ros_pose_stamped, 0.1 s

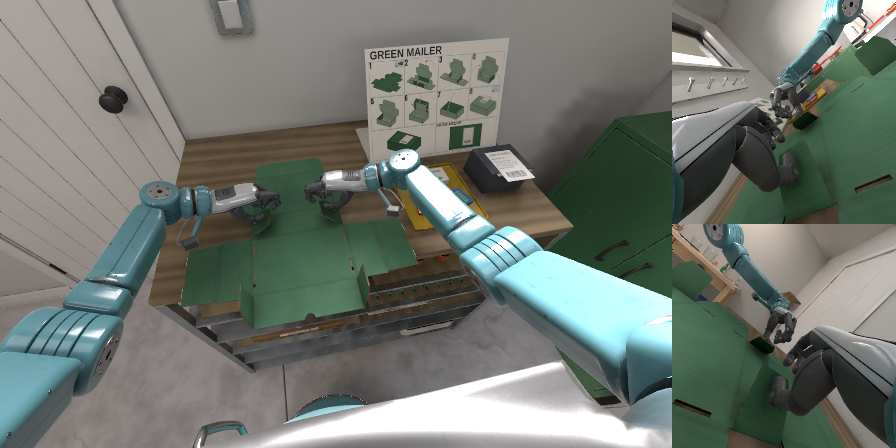R 566 -57 49, 12 55 -83, 17 81 56, 10, tips 18 29 107, 17 66 108, 6 43 74. L 565 57 47, 11 -55 -83, -17 81 -56, 11, tips 17 -29 107, 17 -65 108, 7 -44 74. Base. Camera 125 -15 546, 60 -12 -79, -20 -98 0
right_pose: {position: {x: 0.5660, y: -0.0572, z: 0.0486}, orientation: {x: 0.100, y: 0.950, z: 0.293, w: 0.030}}
right_gripper: {position: 0.0101}
right_thumb: {thumb_x: 0.0176, thumb_y: 0.0294, thumb_z: 0.1068}
right_index: {index_x: 0.0174, index_y: 0.0659, index_z: 0.1082}
right_middle: {middle_x: 0.0065, middle_y: 0.0433, middle_z: 0.0741}
left_pose: {position: {x: 0.5651, y: 0.0572, z: 0.0470}, orientation: {x: -0.097, y: 0.951, z: -0.291, w: 0.030}}
left_gripper: {position: 0.0110}
left_thumb: {thumb_x: 0.0174, thumb_y: -0.0287, thumb_z: 0.1074}
left_index: {index_x: 0.0174, index_y: -0.0655, index_z: 0.1083}
left_middle: {middle_x: 0.0066, middle_y: -0.0439, middle_z: 0.0739}
base: {forward: 0.0000, left: 0.0000, turn_left: 0.000}

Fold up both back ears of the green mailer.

right_pose: {position: {x: 0.5666, y: -0.0441, z: 0.0346}, orientation: {x: 0.100, y: 0.951, z: 0.292, w: 0.031}}
right_gripper: {position: 0.0120}
right_thumb: {thumb_x: 0.0173, thumb_y: 0.0280, thumb_z: 0.1076}
right_index: {index_x: 0.0174, index_y: 0.0664, index_z: 0.1082}
right_middle: {middle_x: 0.0065, middle_y: 0.0433, middle_z: 0.0742}
left_pose: {position: {x: 0.5655, y: 0.0439, z: 0.0320}, orientation: {x: -0.098, y: 0.951, z: -0.292, w: 0.032}}
left_gripper: {position: 0.0127}
left_thumb: {thumb_x: 0.0174, thumb_y: -0.0267, thumb_z: 0.1084}
left_index: {index_x: 0.0173, index_y: -0.0654, index_z: 0.1082}
left_middle: {middle_x: 0.0066, middle_y: -0.0438, middle_z: 0.0735}
base: {forward: -0.0001, left: 0.0000, turn_left: 0.000}
